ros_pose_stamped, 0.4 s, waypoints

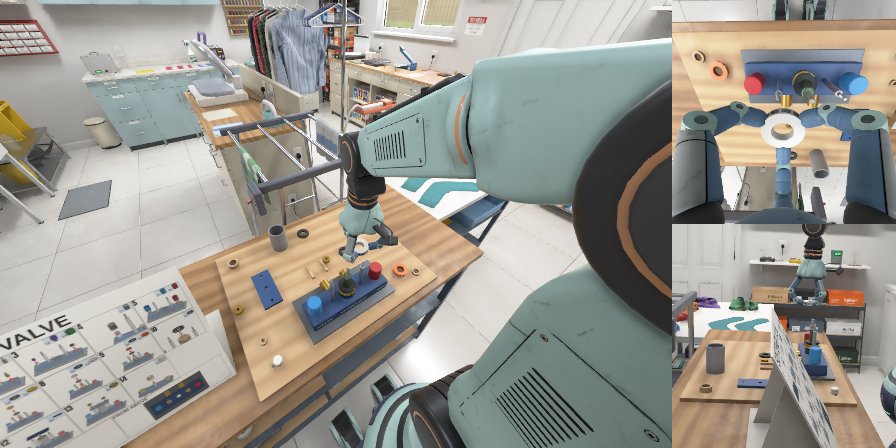R 308 -74 209, 0 -2 -100, 51 86 -2, 39, tips 0 -29 132, 24 13 132, -24 13 132. Base. Camera 43 165 634, 60 -39 -69, -55 -84 0
pose: {position: {x: 0.3078, y: -0.0738, z: 0.2090}, orientation: {x: 0.265, y: 0.964, z: -0.008, w: 0.001}}
gripper: {position: 0.0393}
thumb: {thumb_x: 0.0000, thumb_y: -0.0288, thumb_z: 0.1325}
index: {index_x: 0.0239, index_y: 0.0128, index_z: 0.1318}
middle: {middle_x: -0.0238, middle_y: 0.0128, middle_z: 0.1318}
base: {forward: 0.0000, left: 0.0000, turn_left: 0.000}

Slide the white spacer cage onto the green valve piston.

pose: {position: {x: 0.2957, y: -0.0329, z: 0.1661}, orientation: {x: 0.265, y: 0.964, z: -0.004, w: -0.002}}
gripper: {position: 0.0247}
thumb: {thumb_x: 0.0000, thumb_y: -0.0201, thumb_z: 0.1279}
index: {index_x: 0.0110, index_y: 0.0065, index_z: 0.1248}
middle: {middle_x: -0.0115, middle_y: 0.0051, middle_z: 0.1248}
base: {forward: 0.0000, left: 0.0002, turn_left: 0.000}
